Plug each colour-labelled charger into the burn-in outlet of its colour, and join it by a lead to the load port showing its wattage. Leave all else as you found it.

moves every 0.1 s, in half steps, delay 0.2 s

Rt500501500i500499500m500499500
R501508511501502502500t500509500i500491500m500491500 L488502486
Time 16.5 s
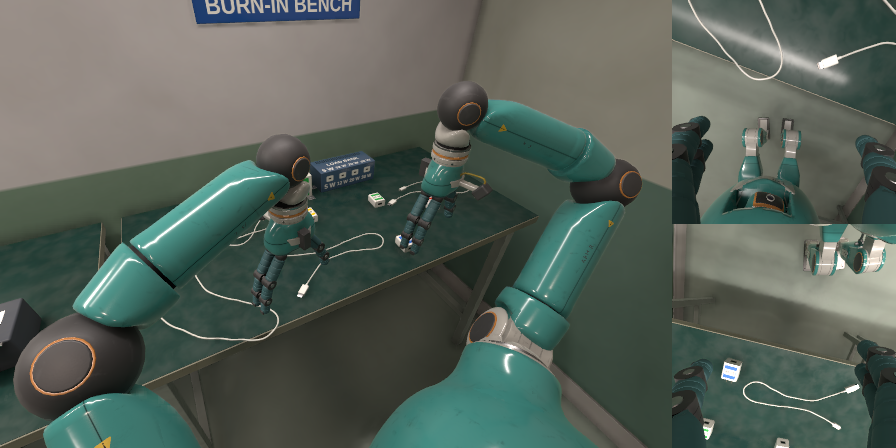C538 R544595373500600499431499428126t500425646i512574647m488574647e612567368 L479606346500600500570500571126t500575645i512426647m488426647e439571288

R503522528504506503500t500512500i500488500m500488500 L473502464
R503544555508514507500t500511499i500489499m500489499e517540530 L449504434
R504564581512522510500t500508499i500490499m500490499e526552530 L428506404
R505576596514524511500t500506500i500489500m500489500e530550521 L418508389
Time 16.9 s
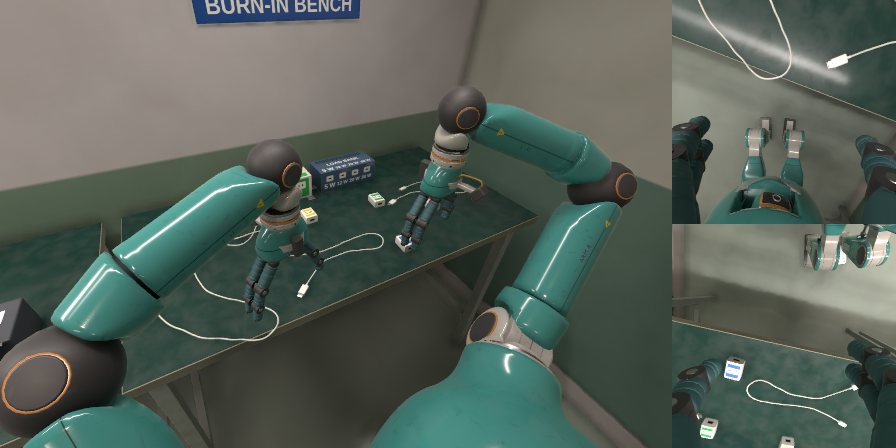C538 R545600379497600502427499432108t500437646i512562647m488562647e614572371 L474607339500600500570500571126t500575645i512426647m488426647e432571280

R505580600514524511500t500506500i500488500m500488500e530530498 L413508385
R505580600516524510500t500506500i500488500m500488500 L413508385
R507584604518526509500t500507500i500488500m500488500 L411508379
R506576593515524508500t500508500i500488500m500488500 L419508391497500499500e473530375
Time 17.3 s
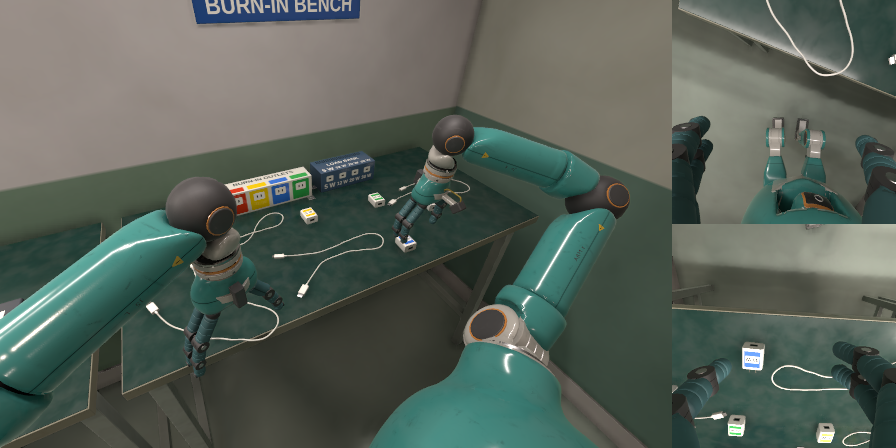C538 R546617401491599513416499446086t500445646i512548647m488548647e620580373 L455609315500600501570499572126t500575645i512426647m488426647e418577255

R506558571513520507500t500509500i500495500m500495500 L438506417
R505534547509512504500t500509500i500495500m500495500 L462502450
R503516523t500509500 L483500479
Rt500504500i500499500m500499500 L496500496
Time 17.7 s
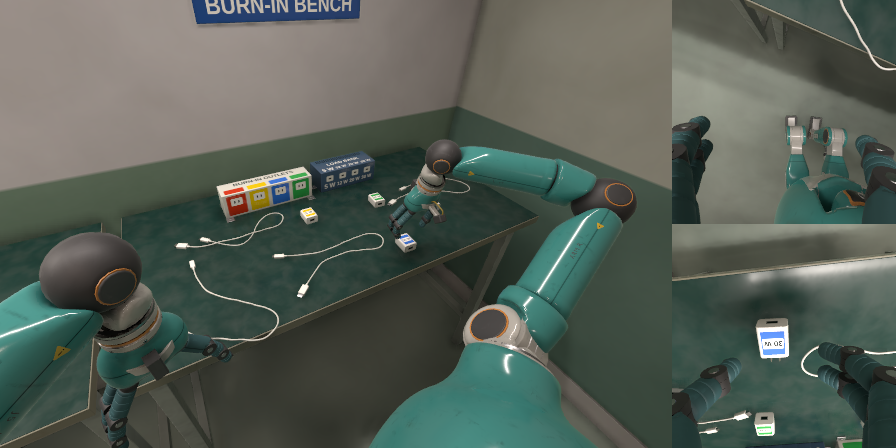C538 R547630416489597522409499459066t500455646i512538647m488538647e621580372 L442610296500600501570499572126t500575645i512426647m488426647e414582233

Rt500504499i500494499m500494499
Rt500502500i500499500m500499500
R502506499t500505500i500497500m500497500 L495500494
R506522499t500513498i500492499m500492499 L481502476
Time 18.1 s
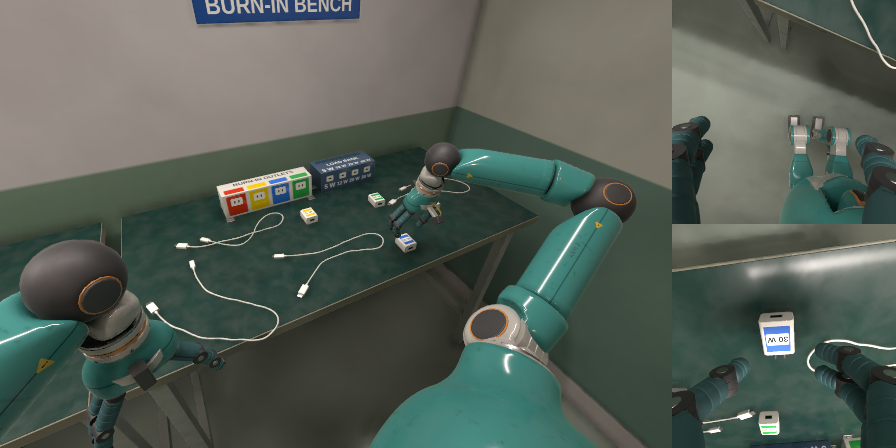C538 R547630417489597523409500459056t500461645i512534646m488534646e621580372 L441610296500600500570500572126t500575645i512426647m488426647e414582233

R509536500502498499500t500502500i500501500m500501500 L462504452
R507546501 L445504425
R504546500 L439506419
R502540499 L451506433
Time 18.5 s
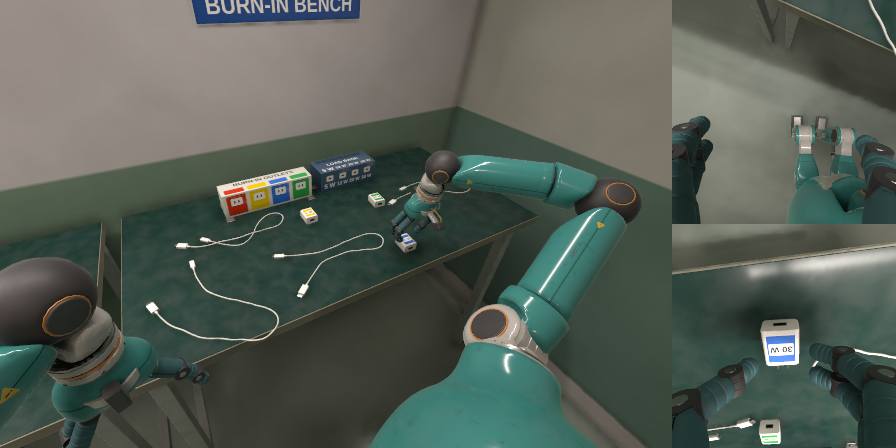C538 R549637418489597524409500458050t500466645i512533646m488533646e622579370 L434611286500600500570500572126t500575645i512426647m488426647e415586222

R500528500 L471504459e514508453
L487500482
hold
R500500500
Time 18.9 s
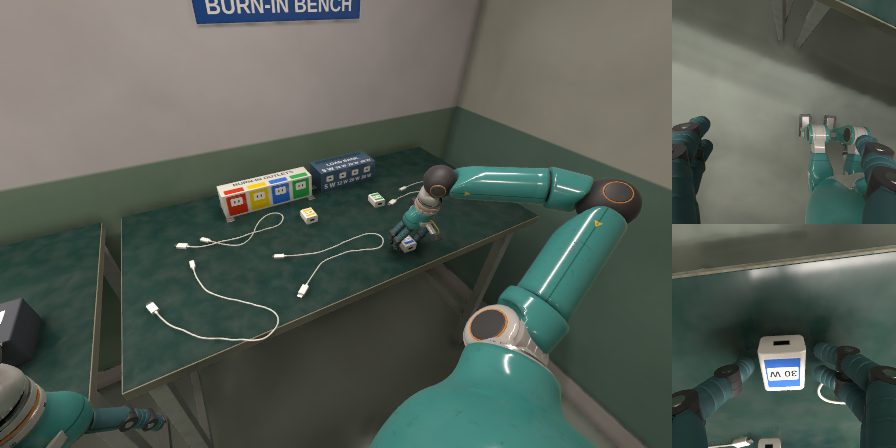C538 R549643417489596524409501458054t500464645i512535646m488535646e621579370 L427612276500600500570500572126t500575645i512426647m488426647e417589211

hold
hold
R502504499
R500506500
R500506500
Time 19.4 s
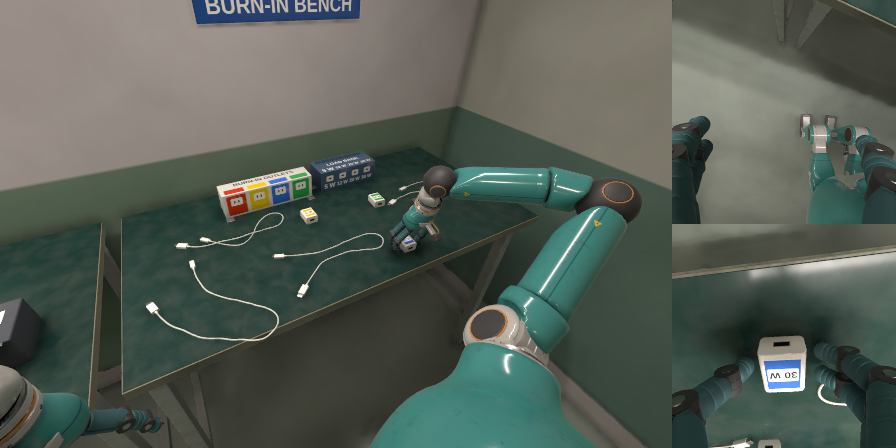C538 R549644417489596524409500458054t500464645i512535646m488535646e621579370 L427611276500600500570500572126t500575645i512426647m488426647e417589211

R500506500
R500500500
Ri500501501
hold
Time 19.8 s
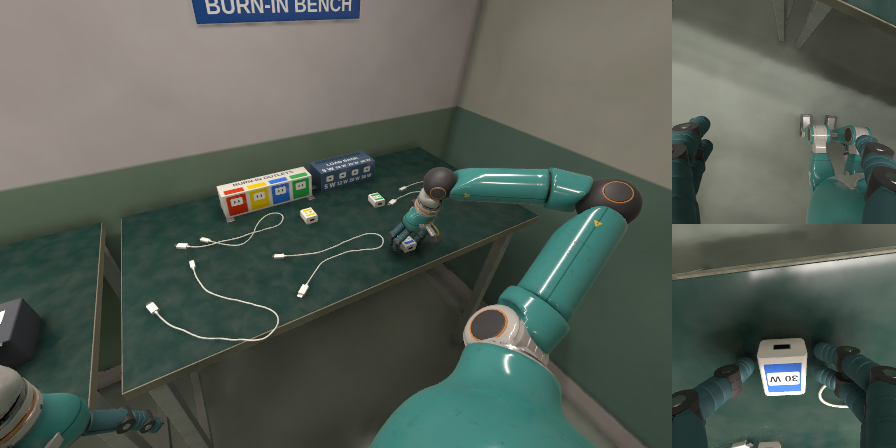C538 R549644417489597524409500458054t500464645i512535646m488535646e621579370 L427612276500600500570500572126t500575645i512426647m488426647e417589211

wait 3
R499500503
R500500504498500501500t500504500i500496500m500496500
Rt500505500i500495500m500495500
Rt500505500i500495500
Rt500505500i500495500m500495500
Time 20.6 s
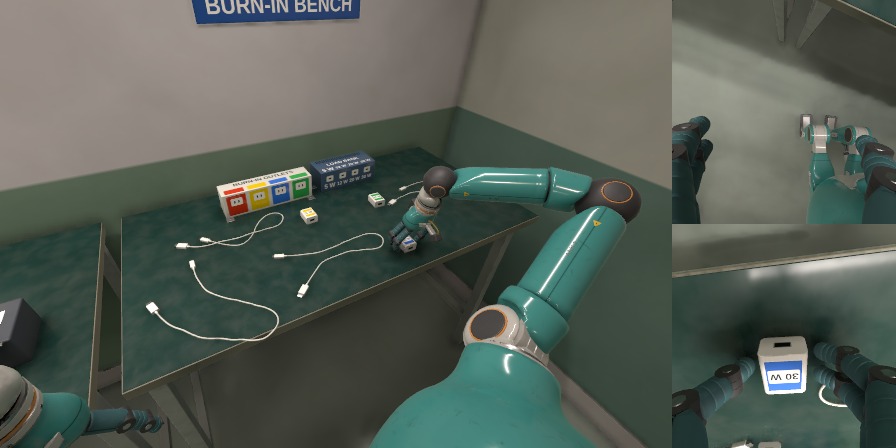C538 R549644418489597523409500458049t500467645i512533647m488532646e621579371 L427612276500600500570500572126t500575645i512426647m488426647e417589211

Rt500505500i500495500m500495500
Rt500505500i500495500m500495500
Rt500505500i500495500m500495500
Rt500499500i500495500m500501500
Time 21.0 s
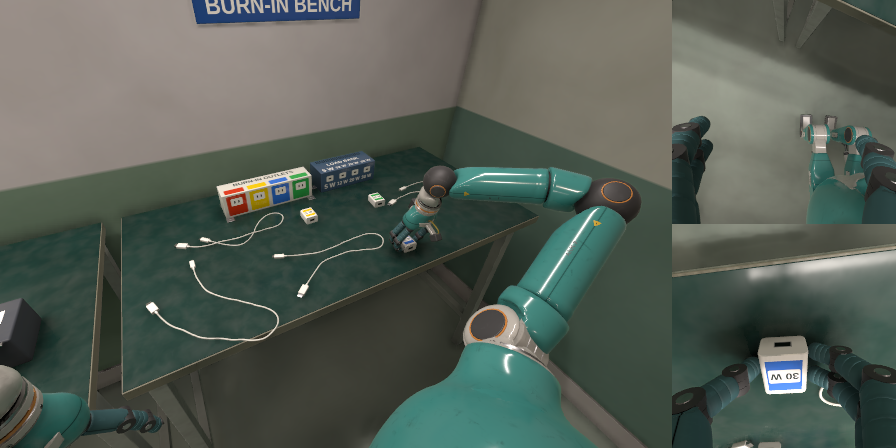C538 R549644418489597523409500458038t500472645i512528647m488527646e621579371 L427612276500600500570500572126t500575645i512426647m488426647e417589211

Rt500505499i500496499m500497499
Rt500515495i500490497m500489497
Rt500524491i500484494m500483495
Rt500525490i500481494m500481494
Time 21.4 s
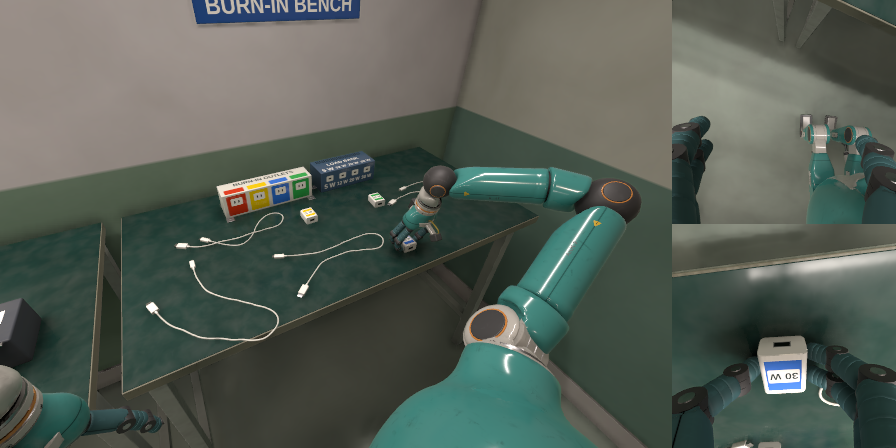C538 R549644418489597523409500458035t500474645i512526647m488526646e621579371 L427612276500600500570500572126t500575645i512426647m488426647e417589211

hold
Ri500481494m500481494
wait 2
R500494500e497486495 L500494500
R500480500e489454483 L502482499e504480498
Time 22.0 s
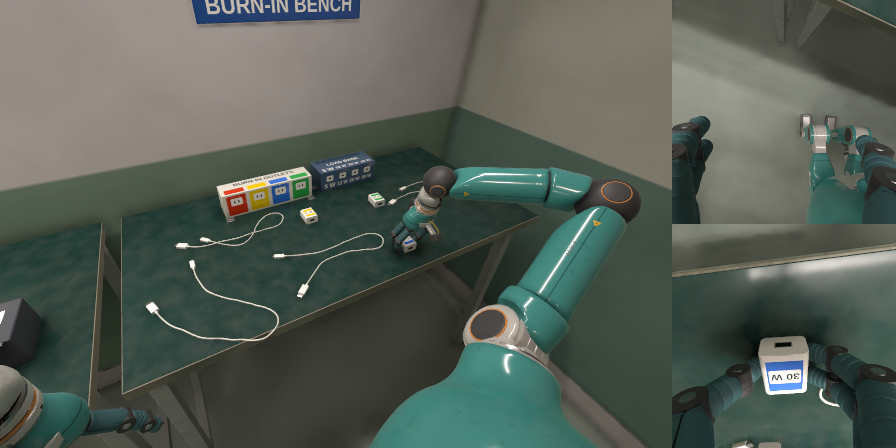C538 R549644418489597523409500458034t500475645i512525646m488526646e621579371 L427612276500600500570500572126t500575645i512426647m488426647e417589211

R501464497e483426475 L501464497e505466497
R501452497e482418473 L501450497501500502500e504458500
R499450498e484424477 L500450500e503458501
R500456500e485434483 L501458502e504460500
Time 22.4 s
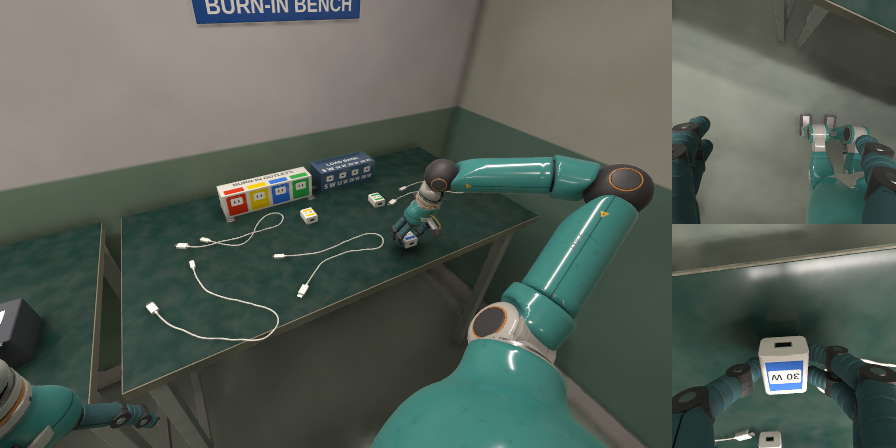C538 R549637418489597524409500458034t500475645i512525646m488526646e618566366 L427604276500600500570500572126t500575645i512426647m488426647e418582211

R500462500e487440487 L500462500e504462498
R500464500e485440487 L498464501e504462498
R498468501e480438487 L498468501e504462498
R500480500e475440490 L498480501499500498500e504466494
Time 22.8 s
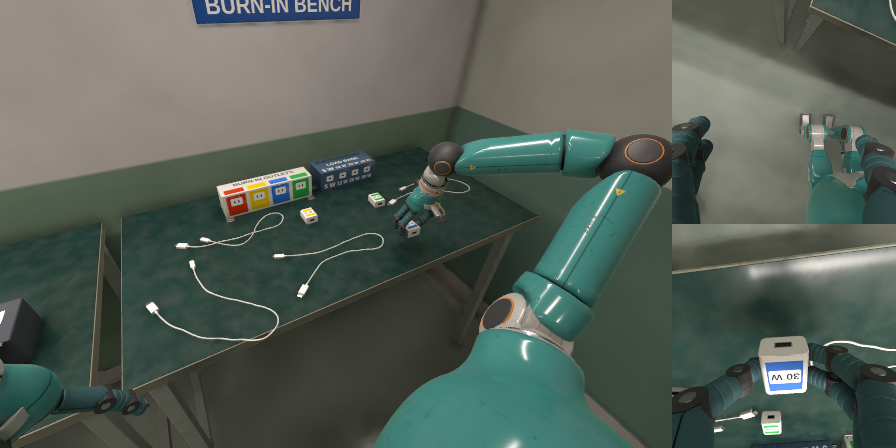C538 R549628418489596524409500458034t500475645i512525646m488526646e615552363 L427595276499600500570500572126t500575645i512426647m488426647e419574211

R500494500e479462493
R500502500e488486495
Re496500497
hold
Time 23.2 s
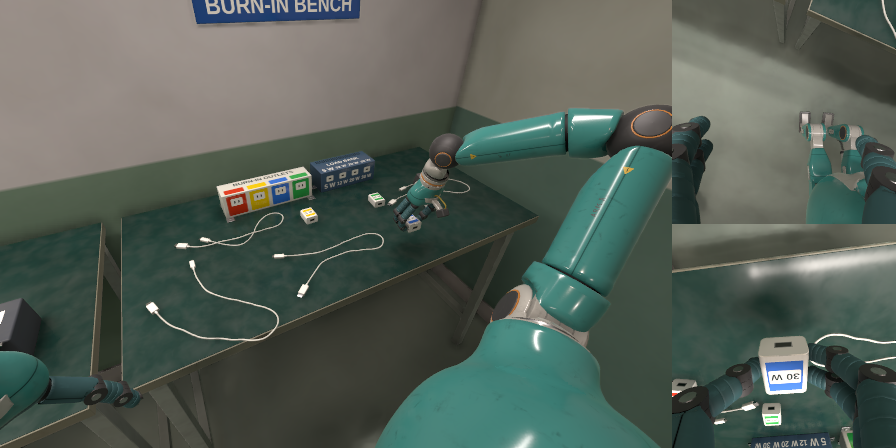C538 R549625418489597524409500458034t500475645i512525646m488526646e611544362 L427593276500600500570500572126t500575645i512426647m488426647e420569210

hold
B503499499
B512497497
L499500503 B525493493
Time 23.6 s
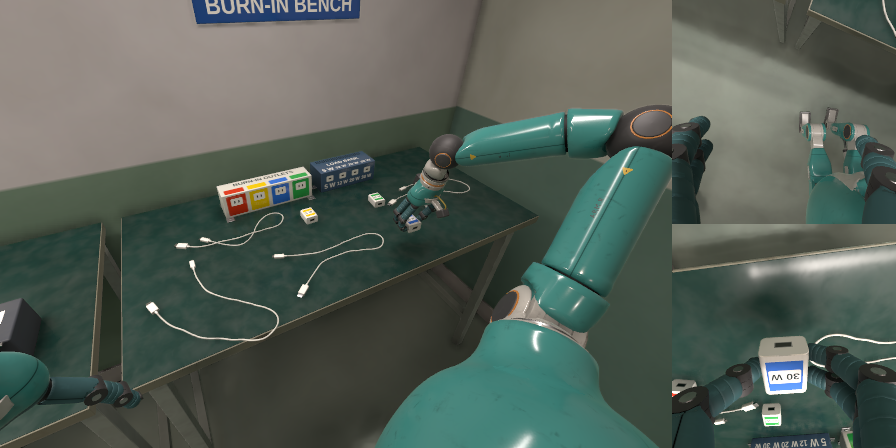C538 R549625418489596524409500458034t500475645i512525646m488526646e611544361 L427593276500600500570500572126t500575645i512426647m488426647e419570211

R496502504497500499500 B538490488
B549486485
R499502503 B556484483
B559483483
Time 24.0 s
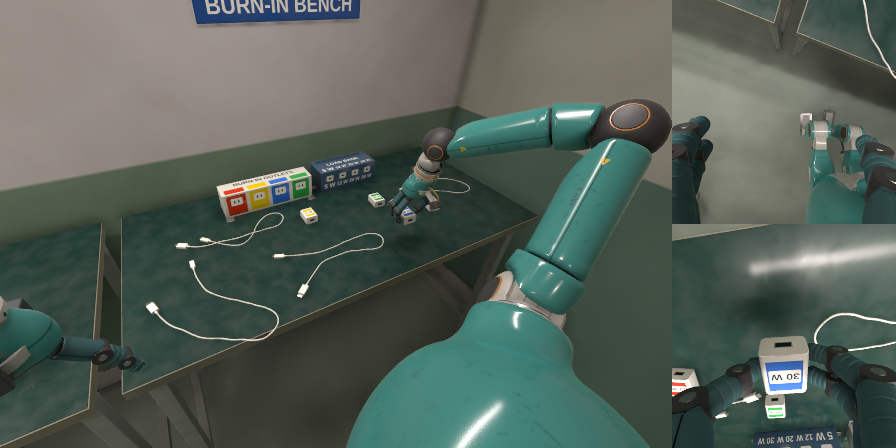C538 R546625431490597524408500461034t500475645i512525646m488526646e606544373 L419593293500600500572500569126t500575645i512426647m488426647e410570228

B558484483
L500500500 B554485484
B546488486
B535491489
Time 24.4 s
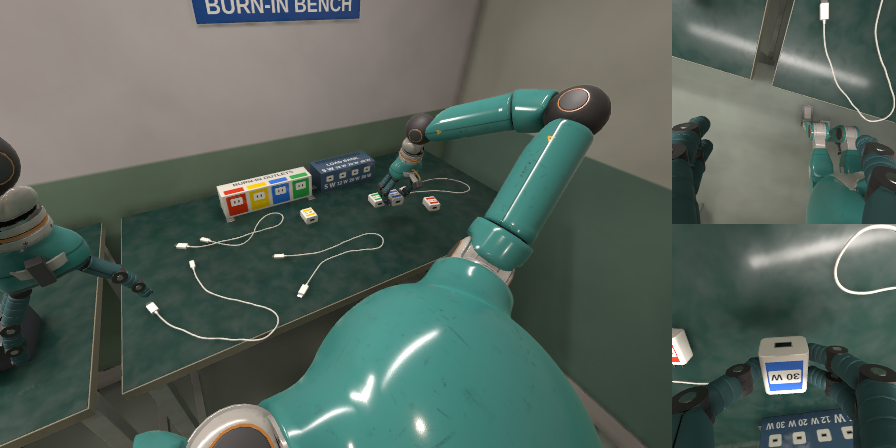C538 R542626451491597524406500465034t500475645i512525646m488526646e601544388 L409593319500600500575500566126t500575645i512426647m488426647e399570251

B521494493
hold
hold
hold
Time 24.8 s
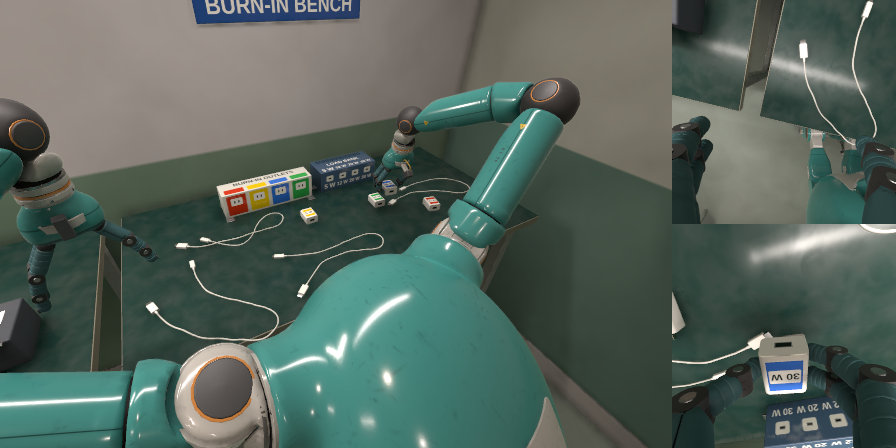C538 R541626464492597524405500468034t500475645i512525646m488526646e596544400 L404593336500600499577500564126t500575645i512426647m488426647e390570271

hold
hold
hold
hold
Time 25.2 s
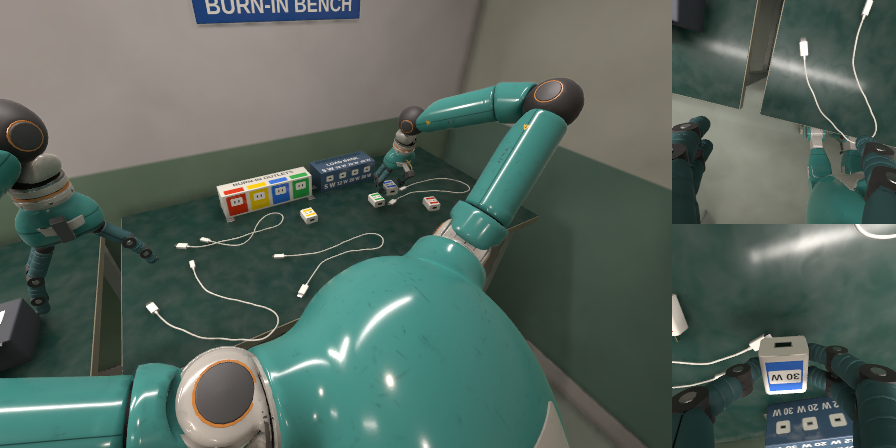C538 R541625462492597524405500468034t500475645i512525646m488526646e596544400 L404593334500600500577500564126t500575645i512426647m488426647e390570270

hold
Re518518509
R500498500e534536519
Re536544522
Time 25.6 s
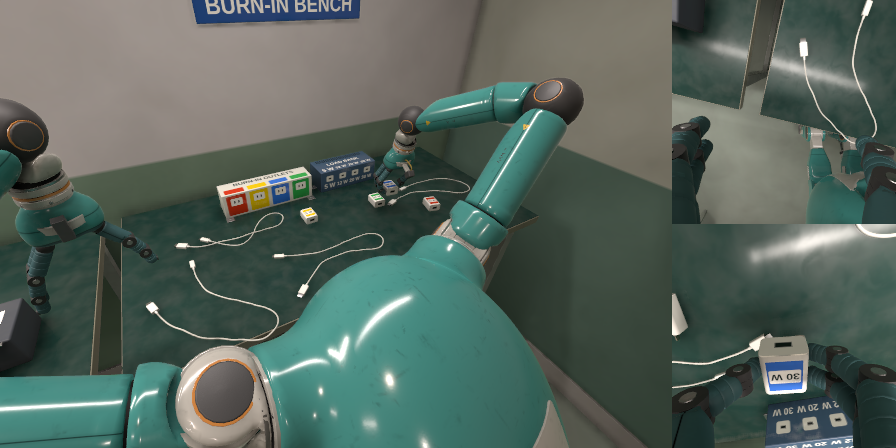C538 R541625462492597524405500468034t500475645i512525646m488526646e598545401 L404593334500600500577500564126t500575645i512426647m488426647e390570270

R501498502e531542522
Re529542522
Re525542519
R500498500502500499500e522542518
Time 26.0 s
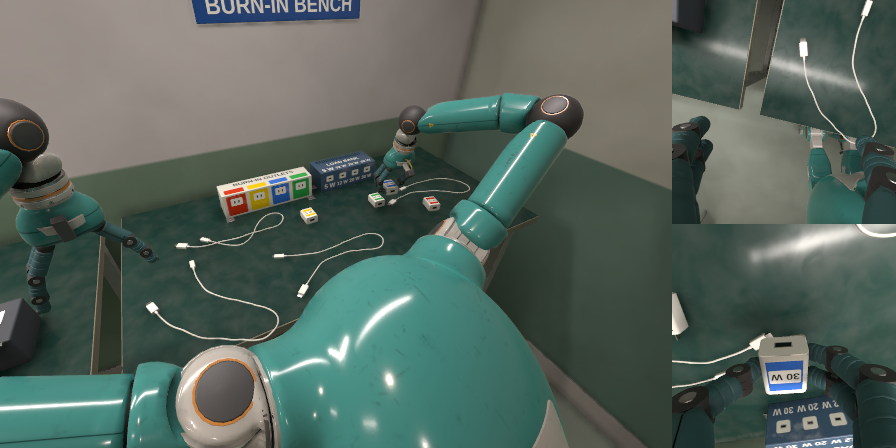C538 R541625463492597524405500468034t500475645i512525646m488526646e605554405 L404593334500600500577500564126t500575645i512426647m488426647e390569270

Re520538517
Re515536517
R500500500500500500500e513534516
Re512532514
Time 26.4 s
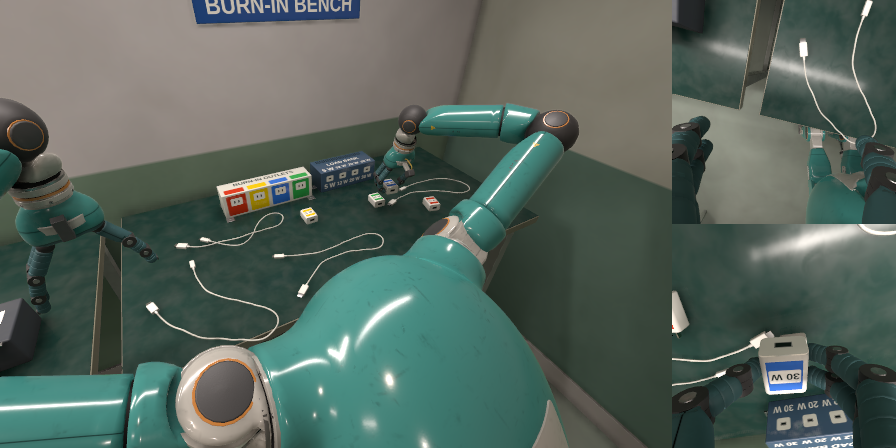C538 R541625462492597524405500468034t500475645i512525646m488526646e609563409 L404593334500600500577500564126t500575645i512426647m488426647e390570270

R500498500e509528513
Re508526512
R501498502e505524511
Re504522509
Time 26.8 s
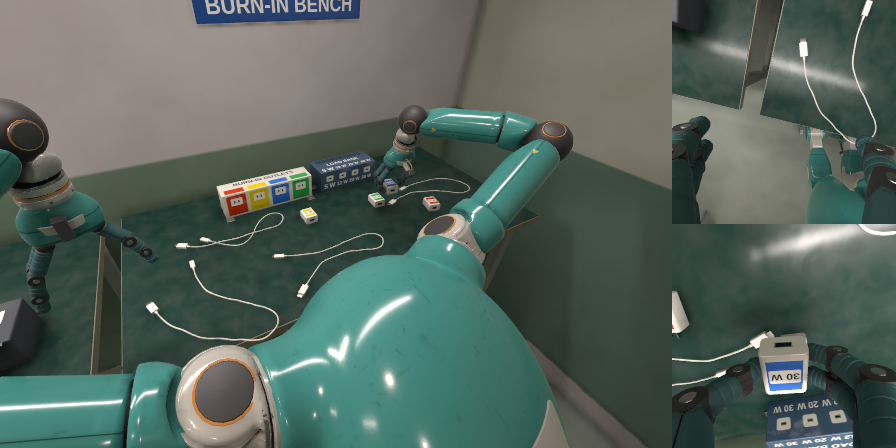C538 R541625462492597524405500468034t500475645i512525646m488526646e611569412 L404593334500600500577500564126t500575645i512426647m488426647e390569270

Re504522509
R495500498
R481500494
R460500487500498500500
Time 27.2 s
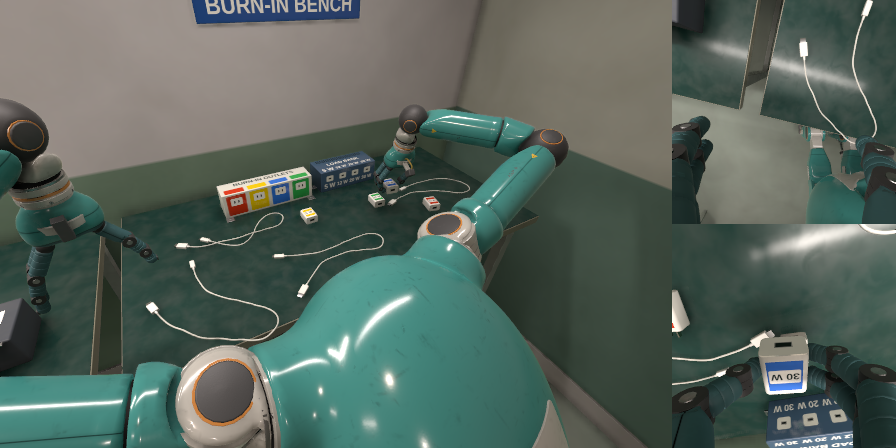C538 R541625462491597524405500468034t500475645i512525646m488526646e611573414 L404593334500600500577500564126t500575645i512426647m488426647e390570270

R425500475501494502500
R398502466501494502500
R386504463501494502500
R386502463499492503500e408528575
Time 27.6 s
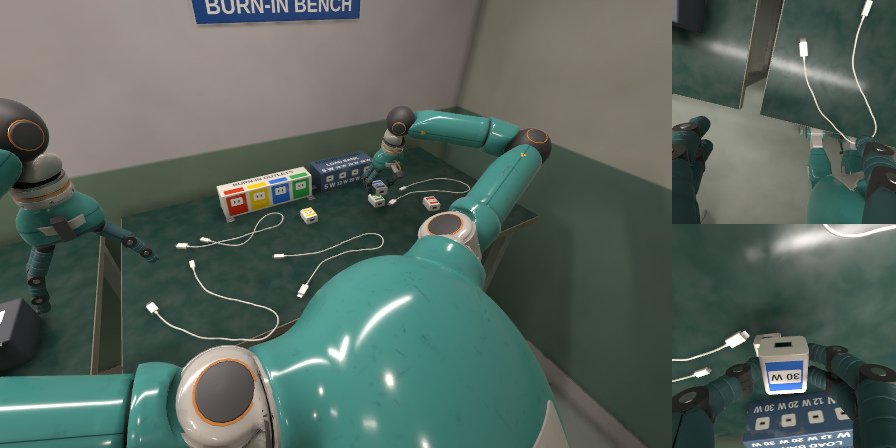C538 R526626458491597524406500465034t500475645i512525646m488526646e603577424 L404593334500600500577500564126t500575645i512426647m488426647e390570270

R387500462499492503500e399522566
R388500464499492503500e392518556
R387504462498492501500e387514547
R388502464499494503500e388510536
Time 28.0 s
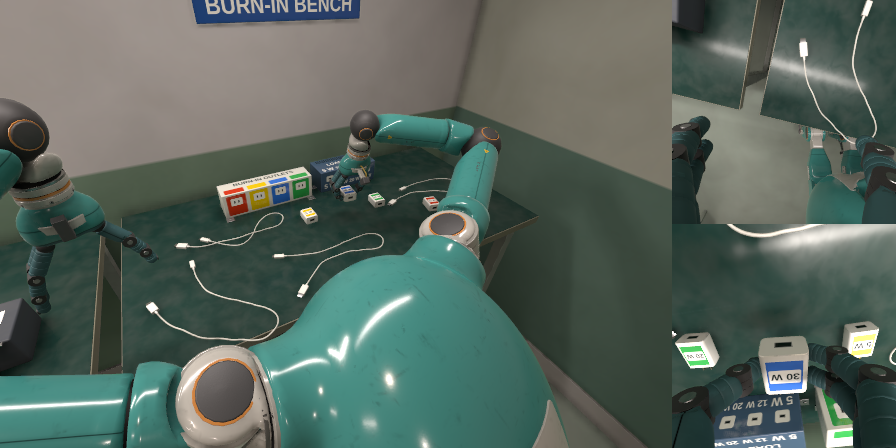C538 R501626450489597523409499460034t500475645i512525646m488526646e581582439 L404593334500600500577500564126t500575645i512426647m488426647e390570270

R388502464499494503500
R390508477499492503500
R394520502
R410528525500496500500
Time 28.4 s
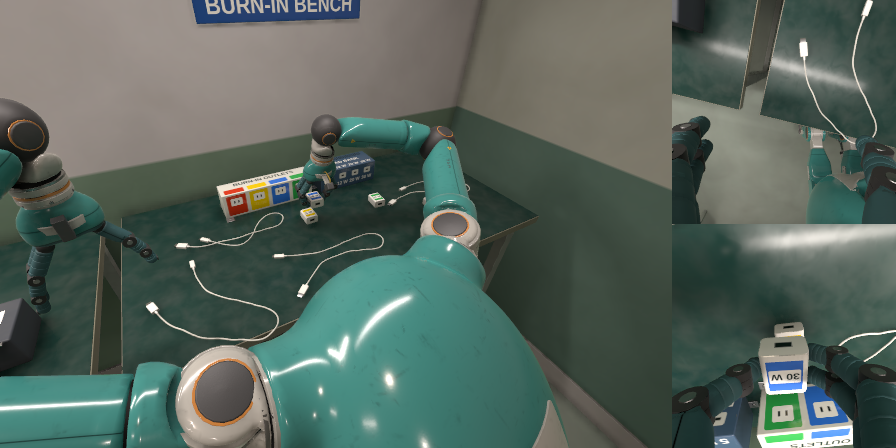C538 R477627443487597522411498455034t500475645i512525646m488526646e556585445 L404593334500600500577500564126t500575645i512426647m488426647e390570270

R445528532
R474520529
R495508516
hold
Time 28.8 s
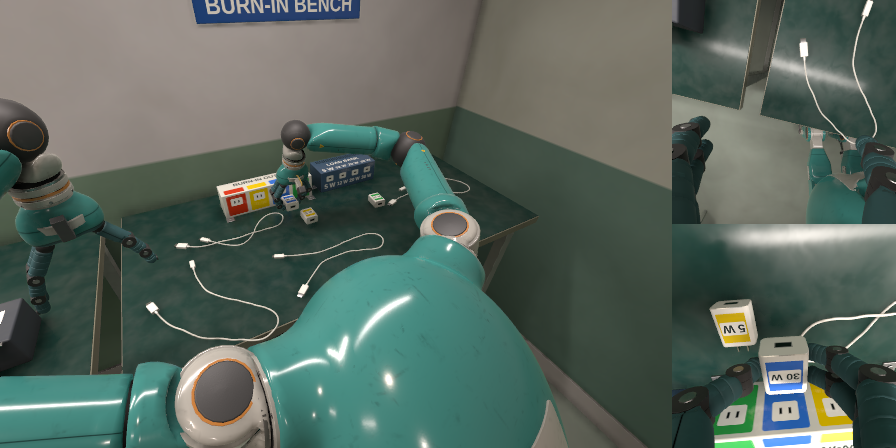C538 R464633449487597522411499454034t500475645i512525646m488526646e544589445 L404593334500600500577500564126t500575645i512426647m488426647e390570270

R501498502501500502500
R500500500
hold
R498500505
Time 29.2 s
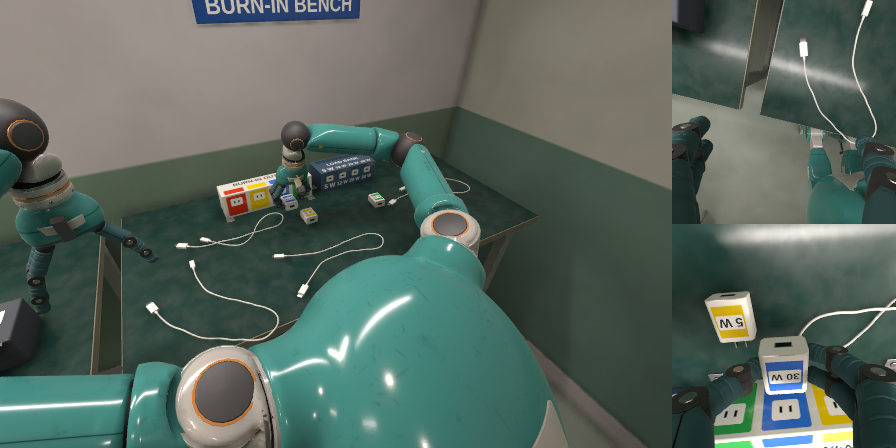C538 R463633449486596522412498453034t500475645i512525646m488526646e545589445 L404593334500600500577500564126t500575645i512426647m488426647e390570270

R493502517498498501500
R487504529498496501500
R486504534
R487504533501498502500
